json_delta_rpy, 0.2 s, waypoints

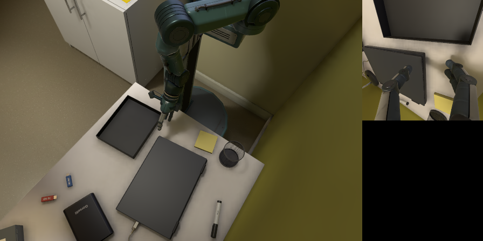R 14 -371 85, 2 -47 -88, -4 88 -47, 58, tips 0 -26 128, 10 47 125, -10 47 125. Camera 240 -726 976, -17 41 -90, 87 49 6

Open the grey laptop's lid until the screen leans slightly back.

{"arm": {"position": {"x": 0.1, "y": 0.0, "z": 0.0}, "grip": 0.40, "thumb": {"thumb_x": 0.0, "thumb_y": 32.5, "thumb_z": -13.8}, "index": {"index_x": 0.0, "index_y": 21.5, "index_z": -7.1}, "middle": {"middle_x": 0.0, "middle_y": 9.1, "middle_z": -2.1}}}
